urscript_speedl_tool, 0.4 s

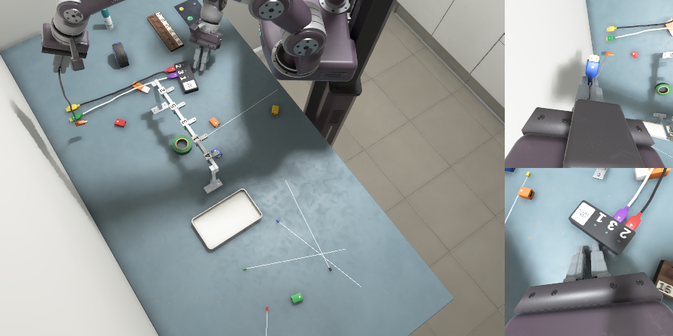R -115 1268 922, -23 76 -60, -93 1 37, 14. L -424 924 659, -43 90 -6, 88 43 18, 6. Base. Camera 1292, 5 92 39, 100 -5 0

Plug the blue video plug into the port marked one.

speedl(in_tool([-0.001, 0.000, 0.000, 0.00, 0.00, 0.00]), a=5) # right
rq_move(216) # right
speedl(in_tool([0.125, -0.011, 0.047, 0.00, 0.09, 1.15]), a=5) # left
rq_move(255) # left
set_base([0.000, 0.000, 0.000])
